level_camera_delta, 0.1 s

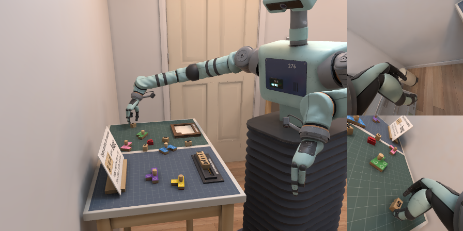R -231 457 1339, 0 100 0, -60 0 -80, 24, tips 13 14 105, 13 65 106, 5 36 62. L 289 375 565, 0 100 0, 59 0 81, 26, tips 12 -13 104, 12 -66 105, 5 -36 62. Base. Camera 497, -1 31 95, 100 4 0

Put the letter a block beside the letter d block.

R500511500500499500493t500505500i500494500m500500500 L500500500t500500500i500500500m500500500 B500500500
